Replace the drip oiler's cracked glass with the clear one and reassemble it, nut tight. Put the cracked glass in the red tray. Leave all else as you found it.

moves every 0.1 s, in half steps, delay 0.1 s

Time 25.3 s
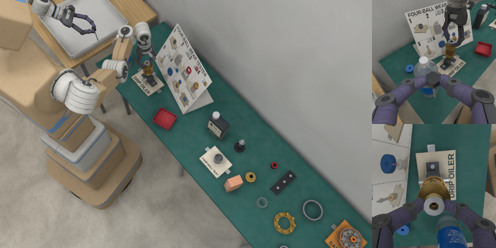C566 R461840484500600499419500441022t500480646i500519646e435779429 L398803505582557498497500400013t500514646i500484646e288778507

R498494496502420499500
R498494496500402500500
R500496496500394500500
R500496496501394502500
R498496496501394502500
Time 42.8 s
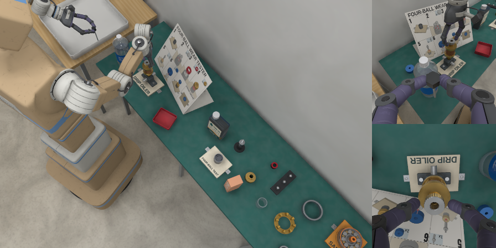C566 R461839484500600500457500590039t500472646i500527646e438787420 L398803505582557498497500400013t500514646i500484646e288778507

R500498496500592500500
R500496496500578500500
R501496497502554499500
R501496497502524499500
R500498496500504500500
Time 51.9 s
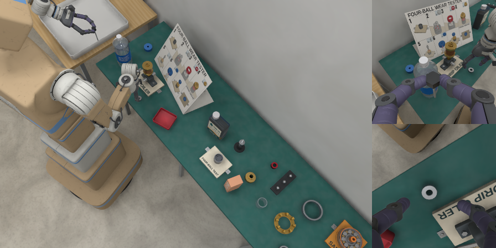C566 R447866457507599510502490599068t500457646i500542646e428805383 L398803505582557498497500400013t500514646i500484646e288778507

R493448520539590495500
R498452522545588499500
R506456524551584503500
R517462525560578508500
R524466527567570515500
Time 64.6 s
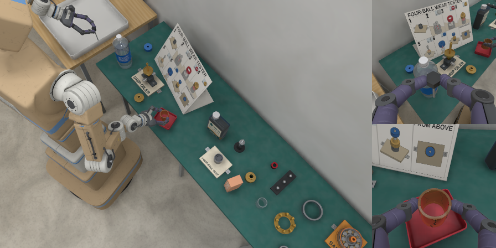C566 R483869422563560549561500421040t500472646i500529646e425798341 L398803505582558498497500400013t500514646i500485646e288778507

R499530498
R499514498
R497502497
hold
R499498498
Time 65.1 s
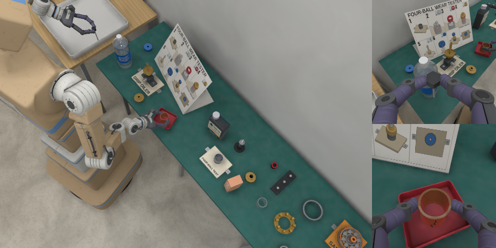C566 R483873422563560549561500421040t500472646i500529646e424799344 L398803505582558498497500400013t500514646i500485646e288778507

Rt500508498i500487497
Rt500503499i500496499
Rt500499500i500501500
R499496498t500497500i500503500
R499494498t500495500i500505500
R499484498t500490500i500509500e508496492
R498470494t500492500i500507500
R494456481502502499500i500504500
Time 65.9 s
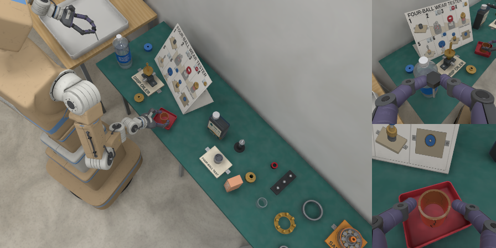C566 R483871422563560549561500421057t500463646i500536646e425798341 L398803505582558498497500400013t500514646i500485646e288778507

R494448464502504499500
R501466439500508500500
R509488423501512497500
R508498436501510497500
R506498458499506498500
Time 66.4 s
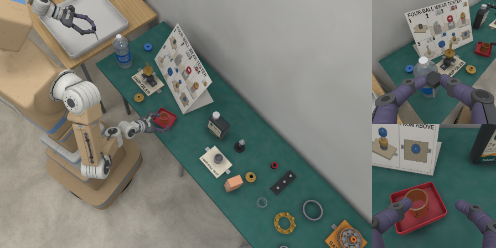C566 R483863408567560545556500417061t500461646i500538646e423791330 L398803505582558498497500400013t500514646i500485646e288778507

R504498479500504500500
hold
hold
hold
B500498500
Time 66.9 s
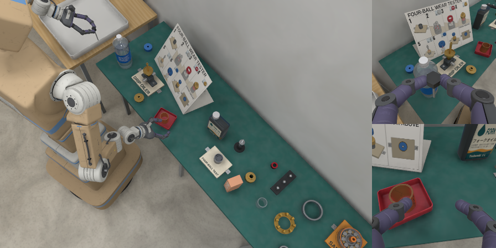C566 R484863404568560543554500416061t500461646i500538646e423791329 L398803505582558498497500400013t500514646i500485646e288778507

Lt500487494i500517493 B498493500
R499498498 B496486500
L502496495500500500500 B494479500
B492472499
B490465499
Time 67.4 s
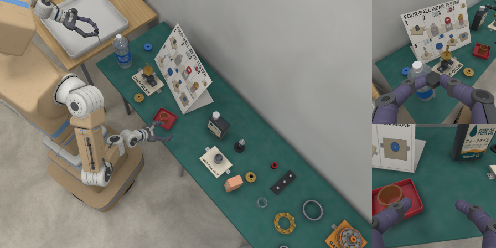C566 R490863397568560543554500416061t500461646i500538646e429791322 L404803498582557497497500400013t500514646i500484646e295778500

L500498496 B489459499
B487454499
B486450499
B485446499
B484443499
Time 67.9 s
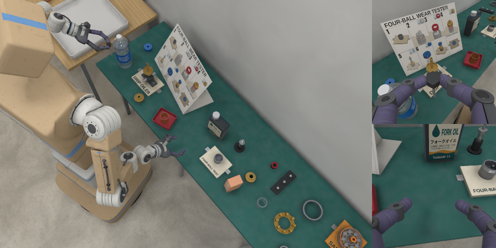C566 R507863376568560543553500415061t500461646i500538646e446791301 L422803477582557497496500400013t500514646i500484646e312778480

B484442499
B484443499
B484444499
B485446499
B486446499
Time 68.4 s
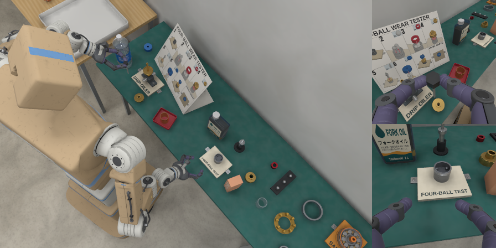C566 R529863351568560542553500415061t500461646i500538646e467791276 L443803452582557497496500400013t500514646i500484646e334778455

B487451500
B488456500
B489460499
B490467499
B492474500
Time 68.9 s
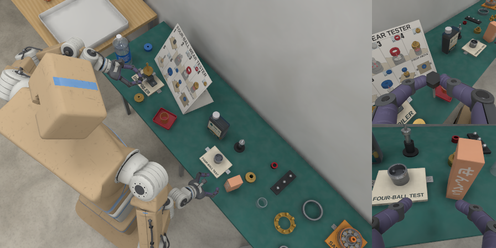C566 R545863332568560542553500415061t500461646i500538646e482791258 L460803433582558497496500400013t500514646i500484646e350778437

B494480500
B497487499
hold
hold
hold
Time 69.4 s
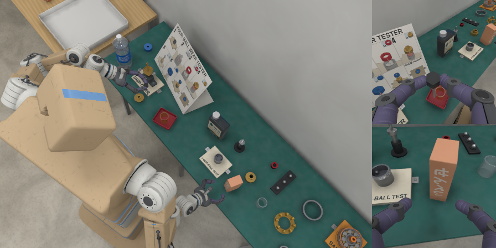C566 R549863327568560542553500415061t500461646i500538646e486791253 L464803429582558497496500400013t500514646i500484646e354778432

hold
hold
hold
hold
hold
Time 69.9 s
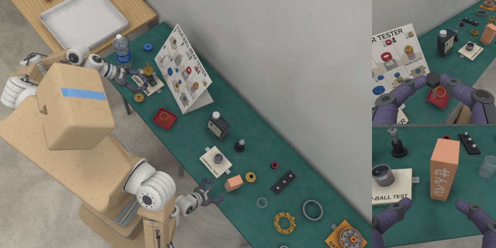C566 R549863327568560542553500415061t500461646i500538646e486791253 L464803429582557496496500400013t500514646i500484646e354778432

R508498488
R521498472
R541498448503502503500
R560498432
R574500428503502503500
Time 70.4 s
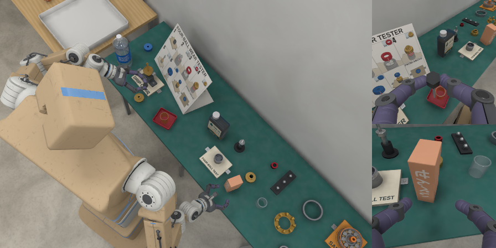C566 R558863317568560543552502415061t500461646i500538646e492786247 L464803429582557496496500400013t500514646i500484646e354778432

R585502434505502502500e560470482
R596502460505504502500
R602502490504508500500
R600500506498520496500
R590494512495528493500
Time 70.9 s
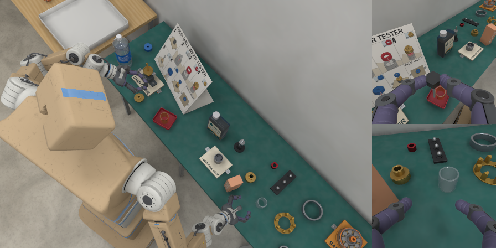C566 R585864309571558539545505411061t500461646i500538646e506785251 L464803429582558497496500400013t500514646i500484646e354778432

R564492512494528496500
R541492509494524496500
R516494502495514498500
hold
hold
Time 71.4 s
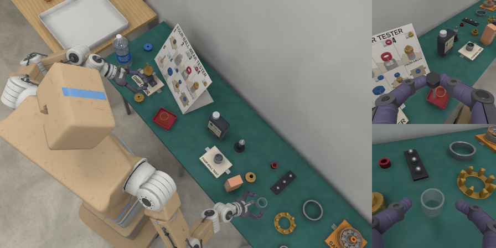C566 R595864310578558524529500404061t500461646i500538646e508791259 L464803429582557496496500400013t500514646i500484646e354778432

hold
R498498501
hold
R501504502
R506516504
R514526507
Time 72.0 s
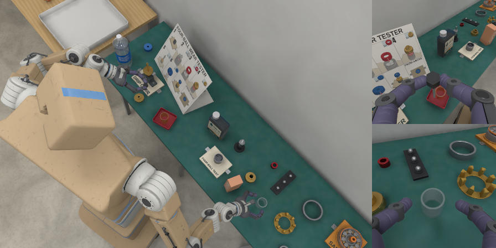C566 R596866311578558524529500404061t500461646i500538646e508792261 L464803429582558496496500400013t500514646i500484646e354778432

R521534509
R525534509
R520524507
R512512504
hold
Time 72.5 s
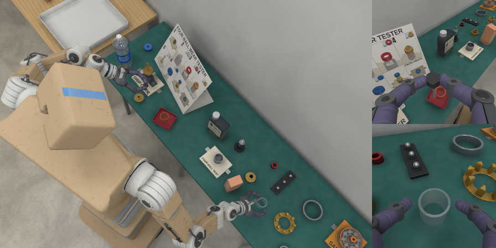C566 R602874313578558524530500404061t500461646i500538646e512796271 L464803429582558496496500400013t500514646i500484646e354778432

R500498500
hold
hold
R497496499t500505500i500495500
hold
Rt500505500i500495500
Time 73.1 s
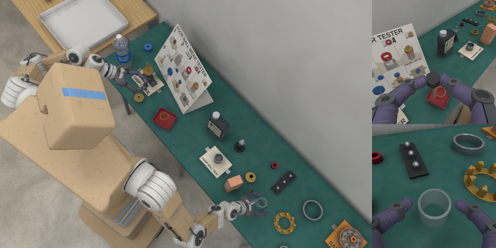C566 R602874313578558524529500404055t500464646i500535646e512796272 L464803429582558496496500400013t500514646i500484646e354778432

Rt500504500i500495500
Rt500504500i500495500
Rt500504500i500495500
Rt500504500i500495500
Rt500501500i500499500
Rt500503500i500494499
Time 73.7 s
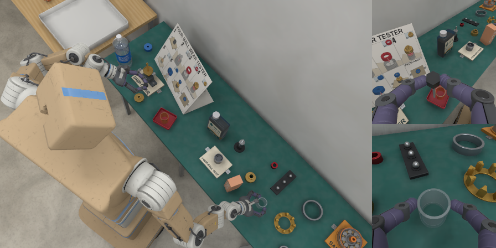C566 R602874313578558524529500404044t500469646i500530647e512796272 L464803429582558496496500400013t500514646i500484646e354778432

Rt500507498i500488497
Rt500511497i500483495
hold
R497490499t500511498i500483496
R499480498e505490487
R499464503e506484474
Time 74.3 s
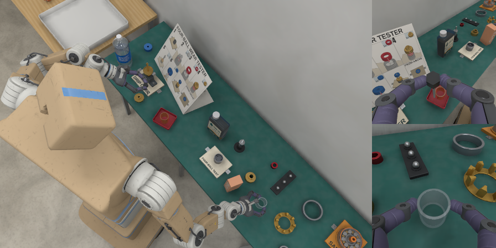C566 R602873313578558524529500404041t500471646i500528646e513795270 L464803429582558496496500400013t500514646i500484646e354778432

R496444510t500511497
R486434530500496500500
R477432559500492500500
R468440580500492500500
R465444588501490497500e504504514
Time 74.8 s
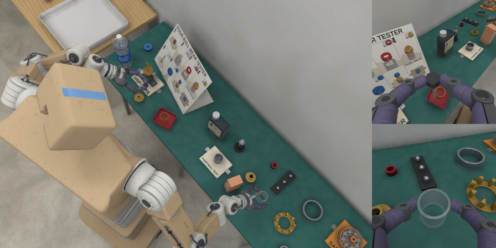C566 R598858322577558526533500405041t500471646i500528647e512792264 L464803429582558497496500400013t500514646i500484646e354778432

R462446590501488497500e505506517
R459446589502488499500e506510524
R452450587500488500500e502516530
R447454587500488500500e499518535
R441460583502486499500e496518536
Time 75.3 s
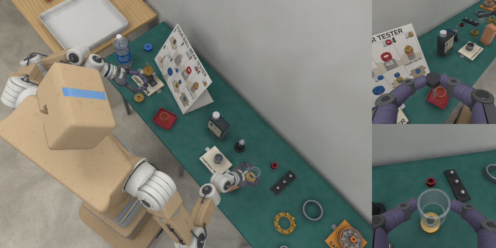C566 R587845347574558534542500409041t500471646i500528647e513795271 L464803429582558496496500400013t500514646i500484646e354778432

R433466578502484499500e490516534
R422480567500484500500e484516530
R410494555500480500500e476516521
R409500547500476500500e476512510
R411498546500472500500e484506502
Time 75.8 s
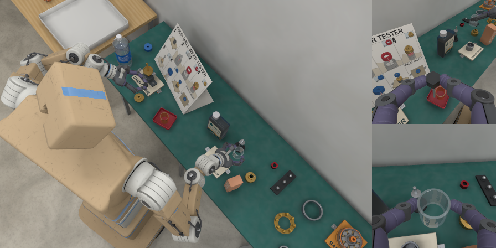C566 R568840365568558545555500416041t500471646i500528647e509799277 L464803429582558496496500400013t500514646i500484646e354778432

R418494552502466499500e499500498
R429490553502460499500
R446488546500462500500
R464488532501470502500
R480490519501480502500
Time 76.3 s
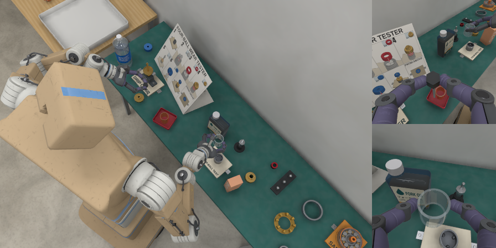C566 R546838381550558565580499440041t500471646i500528647e511798276 L464803429582557496496500400013t500514646i500484646e354778432

hold
hold
hold
Lt500486494i500516494 B501502500
B502508500
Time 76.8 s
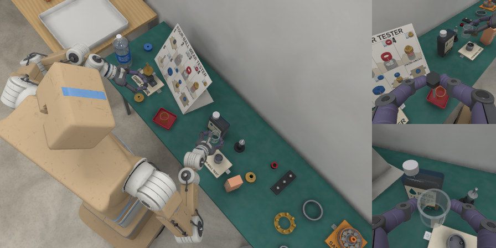C566 R545838383545558568583500445041t500471646i500528647e512797276 L464803429582557496496500400013t500514646i500484646e354778433

B504518500
R494496502 B507527499
B510536499
B512543499
B513550499
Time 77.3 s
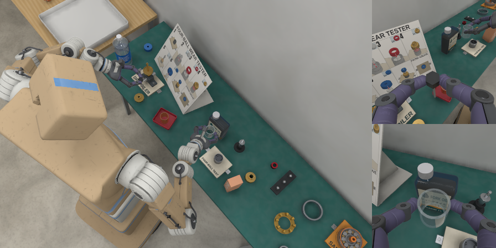C566 R536838393545558568583500445041t500471646i500528647e501798289 L455803440582558496495500400013t500513646i500484646e343778445

B515556499
B516559499
B517563499
B517566499
B517566499
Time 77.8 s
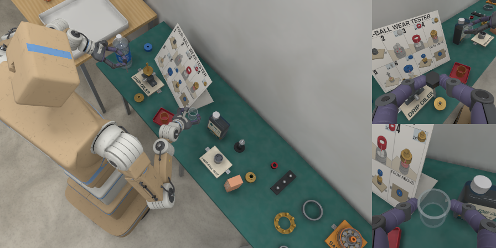C566 R514838418546558568583500444041t500471646i500528647e478797314 L434803465582558496495500400013t500513646i500484646e321778472

B517565499
B516561499
B516559499
B514553499
B512547500
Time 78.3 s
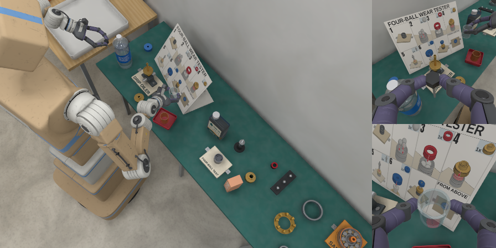C566 R493838442546558568583500444041t500471646i500528647e459797336 L412803489582557496495500400013t500513646i500484646e303778494

B511540500
B509532499
B506523499
B504515500
hold
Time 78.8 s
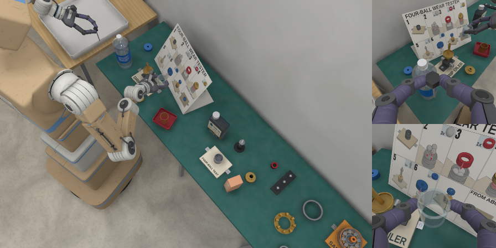C566 R479838459546558567583500444041t500471646i500528647e445797352 L399803506582557495494500400013t500513646i500484646e289778511

hold
R499496498 B500500500
R492492508500498500500
R484486520500494500500 Lt500487494i500518493
R472478536500488500500
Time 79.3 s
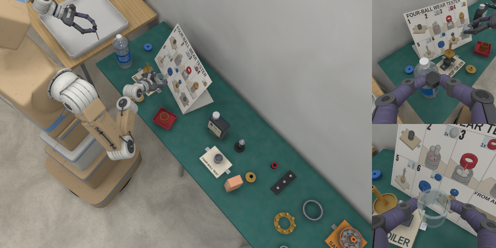C566 R478837461545558568583500445041t500471646i500528647e445798354 L398803506582558496494500400013t500513646i500484646e289778511

R462470548500484500500
R455462558500482500500
R451460564500480500500
R453464563500480500500e511506552
R456474555502482499500e509502548
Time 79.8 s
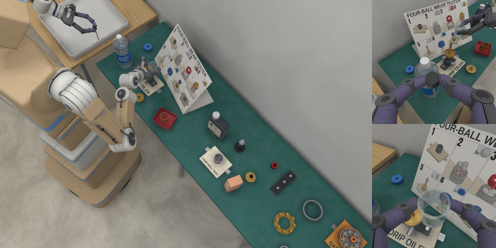C566 R467829476534558574591500458041t500471646i500528647e446800366 L398803507582557496494500400013t500513646i500484646e289778511

R471494534503488501500
R488512512
R497510499500498500500
R498502496
hold
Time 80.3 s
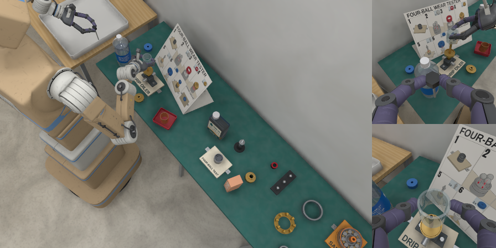C566 R462829482528558577594500465041t500471646i500528647e446800369 L398803506582557496494500400013t500513646i500484646e289778511

hold
R496506500
R493518499
R495532498
R497544499
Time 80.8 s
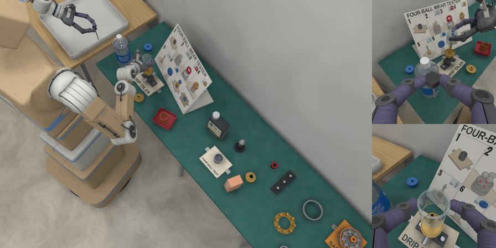C566 R461832483528558577594500465041t500471646i500528647e444801369 L398803507582557496494500400013t500513646i500484646e289778511

R499548498
R498548496497500499500
R498538496
R499524498
R499516498
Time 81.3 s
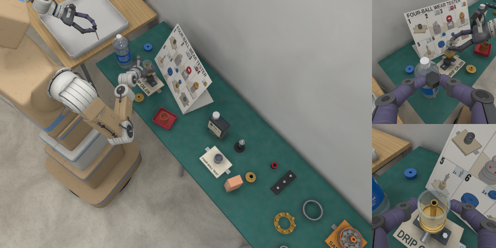C566 R461845483529558576594499465041t500471646i500528647e442802371 L398803507582557496494500400013t500513646i500484646e289778511

R499510498
R499508498e506500504
R499508498e506498504
hold
R498500496
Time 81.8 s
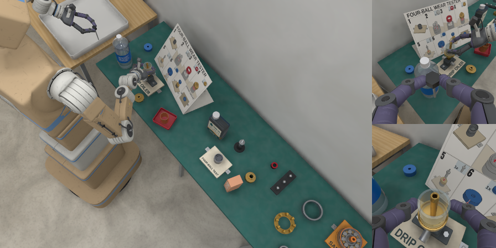C566 R461848483529558576594499465041t500471646i500528647e442802371 L398803507582557496494500400013t500513646i500484646e289778511

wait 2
Rt500508498i500487496
R499498498t500503499i500496499
Rt500499500i500501500
R499496498t500497500i500503500
R498486496t500495500i500505500
R497474488t500486500i500514500
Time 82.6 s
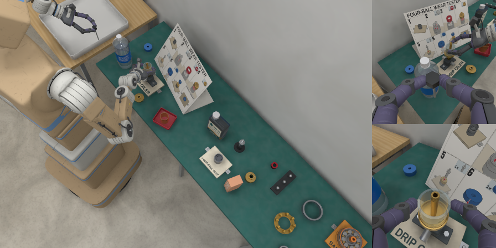C566 R461848483529559576594499465046t500468646i500531647e442802371 L398803507582557495494500400013t500513646i500484646e289778511

R490464472t500489500i500512500
R481468454i500507500
R475504439t500499500
R471542430499500503500
R470562428e481494449
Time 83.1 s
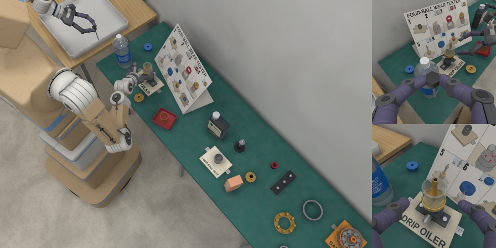C566 R455847469528559576594500465068t500457646i500542647e440801358 L398803506582557495494500400013t500513646i500484646e289778511

R470564428498502501500e479494455
R471562430e479494459
R470558432498500501500
R472554438498500501500
R477548445498502501500
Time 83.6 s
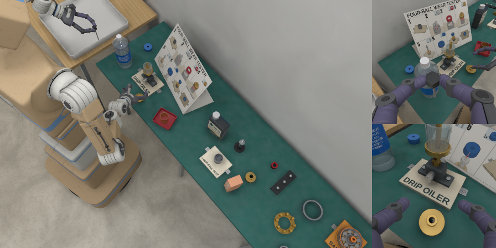C566 R448864451528561574594500465068t500457646i500542647e434799347 L398803506582557495494500400013t500513646i500484646e289778511

R482536458
R488522472498500501500
R495508487
hold
hold
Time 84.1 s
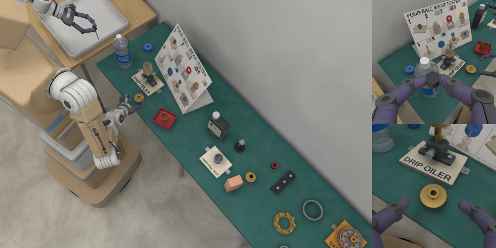C566 R445870444528562574593500464068t500457646i500542647e432798345 L398803507582557495494500400013t500513646i500484646e289778511

R501510508
R505524517
R509534527
R511538532
R512532528
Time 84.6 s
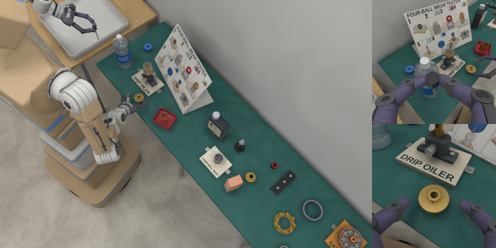C566 R447877450528561574593500464068t500457646i500542647e430802353 L398803507582557496494500400013t500513646i500484646e289778511

R508522518
R504512509
hold
R499498498
hold
hold
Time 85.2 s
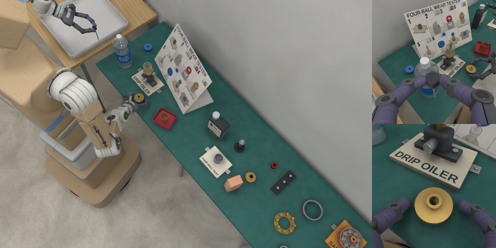C566 R448881453528562574593500464068t500457646i500542647e430803357 L398803507582557495494500400013t500513646i500484646e289778511

hold
Rt500505500i500495500
hold
Rt500505500i500495500
Rt500505500i500495500
Rt500505500i500495500
Rt500505500i500495500
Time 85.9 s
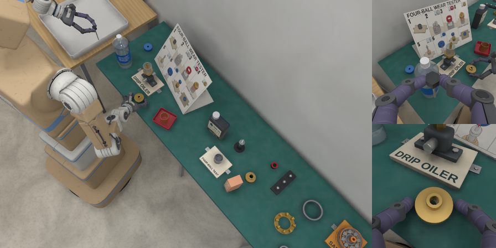C566 R448881453528562574593500464055t500464646i500536647e430803357 L398803507582557495494500400013t500513646i500484646e289778511

Rt500505500i500495500
Rt500502500i500497500
Rt500506499i500489498
Rt500511497i500481495
Rt500513497i500479495
